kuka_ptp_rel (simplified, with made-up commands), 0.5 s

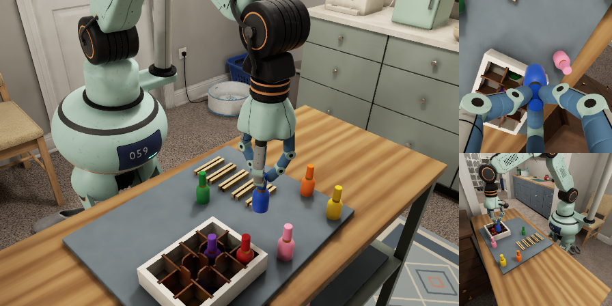R joints 6 29 80 0 63 -4, 552 -63 189, 1 -1 -100, 100 -4 1, 10, tips 0 -12 146, 11 6 146, -13 7 146. Torso joints 278. Base. Camera 880 -487 586, -58 60 -55, 71 70 1

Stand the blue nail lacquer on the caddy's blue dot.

PTP_REL {A1 10.39, A2 7.35, A3 -9.93, A4 1.11, A5 2.52, A6 -1.29}
GRIP(0.0)
